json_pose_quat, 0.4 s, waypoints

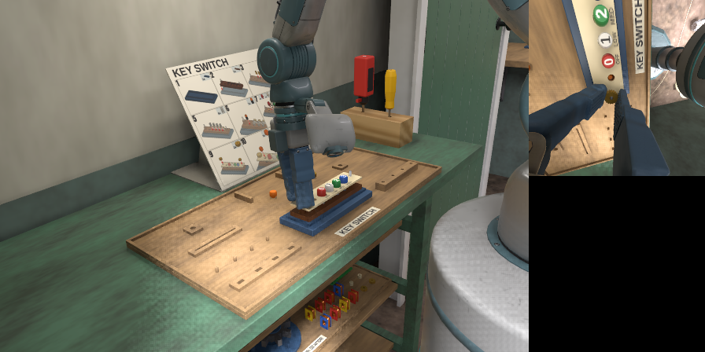R 415 140 68, -18 -1 -98, -98 3 18, 18. Camera -243 485 442, 85 -35 -40, -41 -91 -6
{"arm": {"position": [0.415, 0.140, 0.068], "rotation": [0.067, 0.695, -0.713, -0.061], "gripper": 0.018}}

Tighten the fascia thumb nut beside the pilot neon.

{"arm": {"position": [0.419, 0.147, 0.067], "rotation": [0.027, 0.297, -0.951, -0.081], "gripper": 0.008}}
